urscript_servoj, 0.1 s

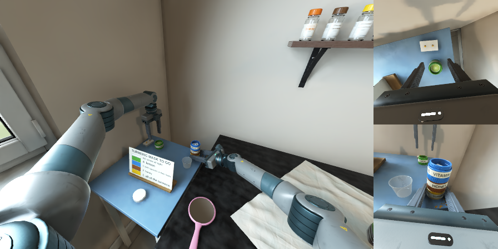R joints 67 -6 -93 43 -27 24 -87, 735 313 18, 20 92 -34, 98 -21 0, 57. L joints 92 49 -102 46 99 -83 81, 708 602 83, -1 -1 -100, 100 -8 -1, 76. Torso joints 616. Base. Camera 136 46 615, 76 41 -51, 48 -88 0
servoj([1.1718, -0.1114, -1.6241, 0.7486, -0.4781, 0.4247, -1.5115]) # right
rq_move(142) # right
servoj([1.5986, 0.8605, -1.7814, 0.7956, 1.7202, -1.4500, 1.4185]) # left
rq_move(103) # left
set_torso([0.616])
set_base([0.000, 0.000, 0.0000])

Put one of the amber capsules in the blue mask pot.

servoj([1.1673, -0.1160, -1.6211, 0.7369, -0.4777, 0.4308, -1.5171]) # right
rq_move(163) # right
servoj([1.5792, 0.8414, -1.8046, 0.6608, 1.7502, -1.4332, 1.8829]) # left
set_torso([0.618])
set_base([0.000, 0.000, -0.0001])
